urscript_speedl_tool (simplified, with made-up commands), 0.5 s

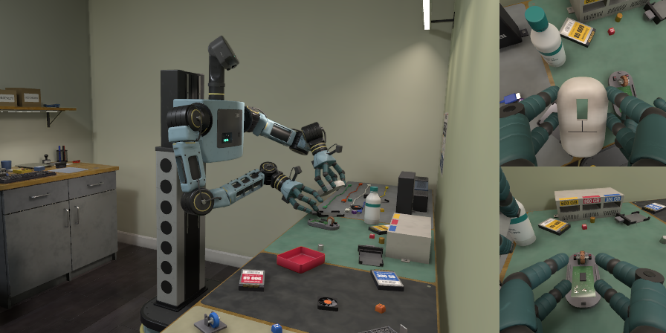R 232 318 1298, 72 40 -57, -62 0 -78, 29, tips 19 -24 130, 19 22 129, -19 22 129, -19 -22 130. L 314 261 1368, 34 85 -40, -72 -4 -69, 49, tips 19 32 130, 19 -33 131, -19 -35 131, -19 34 131. Base. Camera 386, 0 14 99, 100 -2 0

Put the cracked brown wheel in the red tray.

right: speedl(in_tool([0.049, -0.001, 0.044, 0.01, -0.30, 0.01]), a=5)
right: rq_move(177)
right: set_thumb([0.000, -0.022, 0.008])
right: set_index([0.000, 0.035, 0.014])
right: set_middle([0.000, 0.035, 0.014])
right: set_ring([0.000, -0.034, 0.014])
left: speedl(in_tool([-0.010, -0.060, -0.041, -0.07, 0.58, 0.13]), a=5)
left: rq_move(178)
left: set_thumb([0.000, 0.000, 0.000])
left: set_index([0.000, 0.000, 0.000])
left: set_middle([0.000, 0.000, 0.000])
left: set_ring([0.000, 0.000, 0.000])
set_base([0.000, 0.000, 0.000])
